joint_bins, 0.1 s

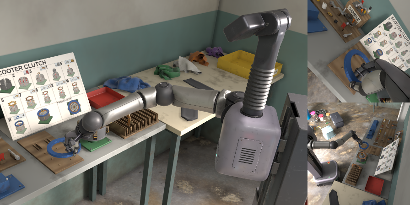R joints 86 17 80 64 54 74 -92, 651 -64 76, 0 0 -100, 85 -52 0, 11, tips 13 28 104, 20 52 106, 6 51 105, -8 36 47. Torso joints 761. Base. Camera 219 1015 919, 12 -88 -47, -98 -18 10

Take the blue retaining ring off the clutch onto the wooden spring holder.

125 125 126 123 127 124 129 0 128 128 128 128 128 128 128 128 128 128 128 128 128 128 128 128
